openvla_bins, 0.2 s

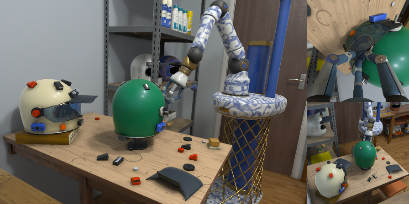R 67 -11 1047, -53 85 8, -79 -45 -42, 11, tips 0 -14 146, 11 7 146, -10 8 147. Base. Camera 429, 5 -98 -21

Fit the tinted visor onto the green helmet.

129 124 127 128 128 128 36 128 128 128 130 129 128 127 128 128 128 128 128
